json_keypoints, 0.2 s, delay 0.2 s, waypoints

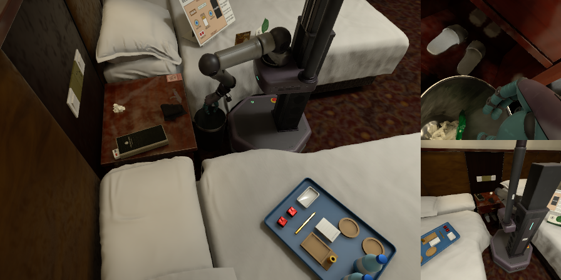R 375 -59 332, 0 0 -100, 99 11 0, 26, tips 15 26 124, 24 67 125, 6 68 125, -10 40 66, -21 39 59. Base. Camera 476 1063 1546, -5 -59 -80, -100 10 -1
{"arm": {"points": [375.3, -59.2, 452.4, 352.6, -61.8, 332.4, 398.2, -56.8, 332.4], "thumb": [15.3, 26.4, 124.4], "index": [23.8, 66.9, 125.2], "middle": [6.0, 67.8, 124.9], "ring": [-10.1, 40.1, 66.2], "little": [-21.1, 39.0, 59.4]}, "base": [0.0, 0.0, 0.000]}

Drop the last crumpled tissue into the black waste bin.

{"arm": {"points": [376.2, -58.8, 566.5, 353.5, -61.3, 446.5, 399.0, -56.2, 446.5], "thumb": [15.1, 25.7, 123.9], "index": [23.7, 66.9, 125.2], "middle": [5.9, 67.8, 124.8], "ring": [-10.1, 40.2, 65.7], "little": [-20.8, 38.9, 59.5]}, "base": [-0.2, 0.0, 0.000]}
